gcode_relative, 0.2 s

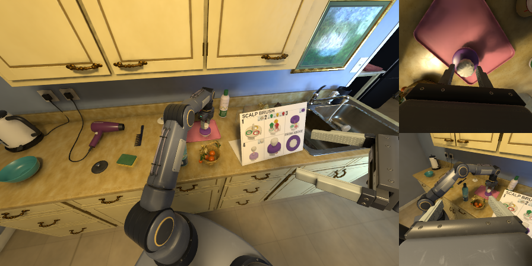R 278 -98 1383, 26 89 -38, 96 -27 4, 110. L 656 280 1002, 0 1 -100, 97 -23 0, 52. Base. Head 25 46. Camera 46 34 1595, 63 30 -72, 43 -90 0

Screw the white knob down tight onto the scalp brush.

T2 G91 G1 X0.0 Y0.1 Z0.3 A0.1 B-0.2 C22.2 S51.5
